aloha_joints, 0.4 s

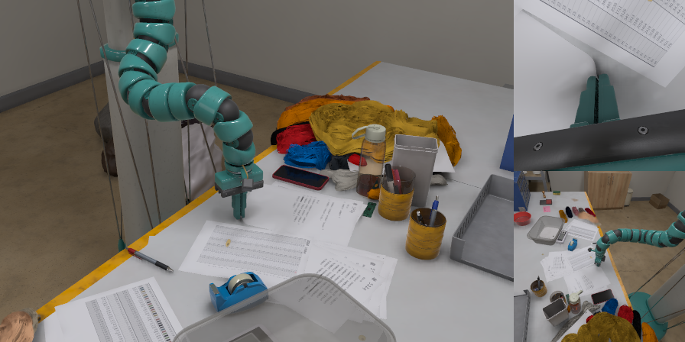R joints 0 3 28 26 59 -35 37, 510 -323 775, 0 0 -100, -46 -89 0, 2. Torso joints 755. Camera 1216 -1290 1586, -49 72 -50, 82 57 2
[0.005, 0.052, 0.495, 0.445, 1.028, -0.613, 0.652, 0.01, 0.755]

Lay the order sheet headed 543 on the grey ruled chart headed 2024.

[0.071, 0.066, 0.523, 0.489, 1.126, -0.643, 0.704, 0.00, 0.755]
